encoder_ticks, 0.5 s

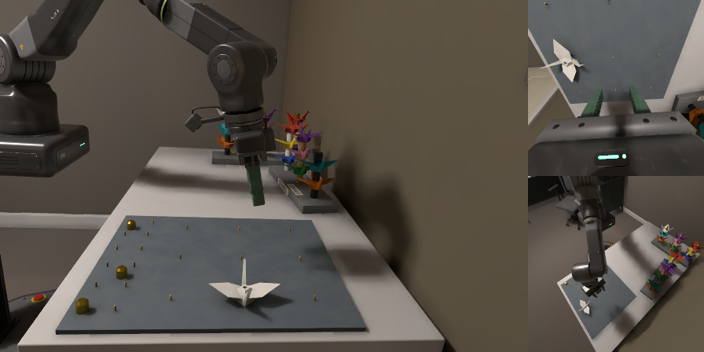R joints 30 63 52 8 55 -38, 648 -390 144, 21 2 -98, -5 100 0, 48. Torso joints 529. Base. Camera 598 -1026 381, 9 95 -31, 99 -7 7
2394,2767,2634,2143,2678,1620,48,529,0,0,2048

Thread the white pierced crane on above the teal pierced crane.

2493,2851,2510,2150,2727,1542,48,529,0,0,2048
